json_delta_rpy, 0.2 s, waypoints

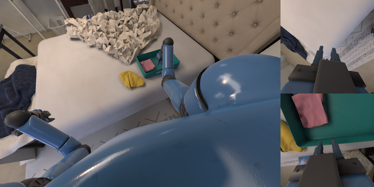R 608 -498 158, 14 4 -99, -5 -100 -5, 32. L 500 442 180, 35 15 -93, -87 -31 -38, 28. Base. Camera 88 -29 809, 42 -22 -88, -45 -89 0

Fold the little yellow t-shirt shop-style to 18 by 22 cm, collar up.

{"right": {"position": {"x": -17.8, "y": 20.2, "z": 10.0}, "rotation": {"roll": -2.8, "pitch": -5.6, "yaw": 7.9}, "grip": 0.37}, "left": {"position": {"x": -0.4, "y": -67.1, "z": 0.0}, "rotation": {"roll": -2.7, "pitch": -3.8, "yaw": -2.5}, "grip": 0.33}, "base": {"forward": -0.2, "left": 0.0, "turn_left": 0.0}}
